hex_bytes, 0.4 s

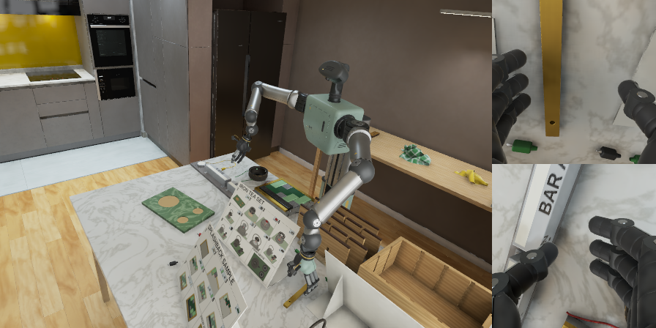R -9 933 1783, -41 91 -6, 41 24 88, 29, tips 0 -24 145, 23 22 146, 0 22 146, -23 22 146. L 297 1038 922, -4 100 0, -69 -3 73, 84, tips 0 51 145, 23 -50 147, 0 -50 147, -23 -50 147. Base. Camera 1080, 3 47 88, 100 -7 0

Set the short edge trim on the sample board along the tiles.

800800800800800800C5880080080080080080080080080080080080085B7D08F97F778A7F8532800800800800800800800800800800800800800800800
